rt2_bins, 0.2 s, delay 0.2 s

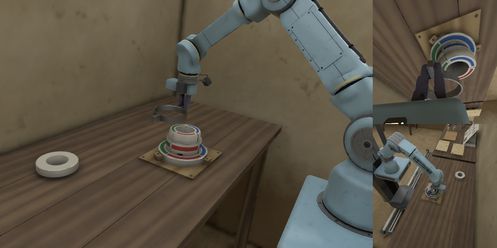R 615 -184 908, 0 0 -100, -99 11 0, 11. Base. Camera 144 689 1238, 43 -82 -37, -86 -50 10

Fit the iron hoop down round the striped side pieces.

0 120 127 123 128 129 130 255 128 128 128
